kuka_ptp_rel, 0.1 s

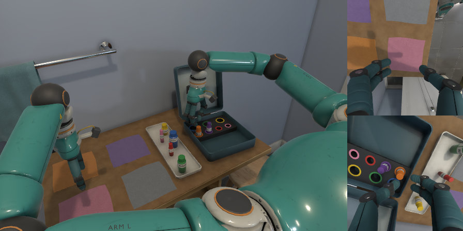R joints 130 49 -70 91 102 -98 -32, 528 -36 103, -1 4 -100, -25 97 4, 22, tips 0 -20 145, 12 19 146, -12 19 146. L joints 117 104 -64 101 -73 104 -157, 472 419 140, 0 1 -100, -99 11 0, 59, tips 0 39 145, 12 -38 147, -12 -38 146. Torso joints 270. Camera -40 427 593, 71 -45 -54, -56 -83 -5

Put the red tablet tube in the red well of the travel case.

R: PTP_REL {A1 0.89, A2 -2.13, A3 -0.32, A4 -1.60, A5 -0.04, A6 -0.27, A7 3.70}
R: GRIP(21.3)
R: SET_thumb({thumb_x 0.0, thumb_y -3.9, thumb_z 1.0})
R: SET_index({index_x 0.0, index_y 2.3, index_z 2.0})
R: SET_middle({middle_x 0.0, middle_y 3.1, middle_z 1.0})
L: GRIP(59.8)
